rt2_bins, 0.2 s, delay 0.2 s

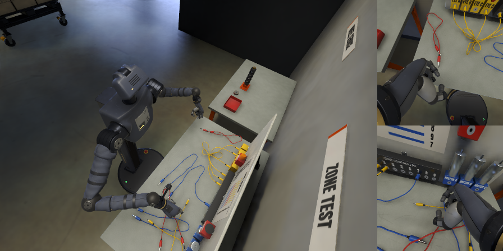R 520 -302 124, 13 39 -91, 95 -31 0, 14, tips 17 27 106, 17 67 108, 7 44 74, -10 41 66, -22 39 59. L 356 379 138, -18 -59 -79, -84 -33 43, 13, tips 17 -27 106, 17 -67 108, 6 -43 74, -10 -40 66, -22 -39 59. Base. Camera 550 -515 1311, -15 55 -82, 91 40 11

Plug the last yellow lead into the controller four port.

0 128 128 128 128 128 128 219 128 128 128 128 128 128 128 128 128 128 128 128 128 128 128 128 128 128 128 128 128 220 128 128 128 128 128 128 128 128 128 128 128 128 128 128 128 128 128 134
